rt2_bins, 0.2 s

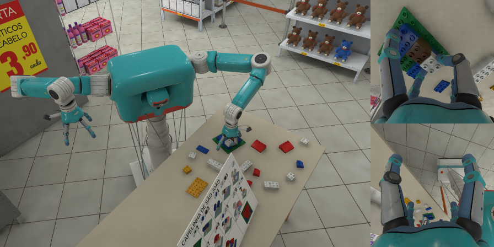R 327 -394 326, 0 0 -100, -70 71 0, 126, tips 0 -73 123, 72 0 123, 0 72 123, -72 0 123. L 411 277 47, -2 1 -100, 97 24 -2, 25, tips 0 18 122, 76 0 122, 0 -20 123, -75 0 122. Base. Camera 1241 -261 1137, -67 24 -70, 37 93 -3

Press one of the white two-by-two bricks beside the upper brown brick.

0 128 128 128 128 128 128 0 128 128 128 128 128 128 128 128 128 128 128 128 127 127 127 128 128 128 235 128 128 128 128 128 128 128 128 128 128 128 128 128 128 128
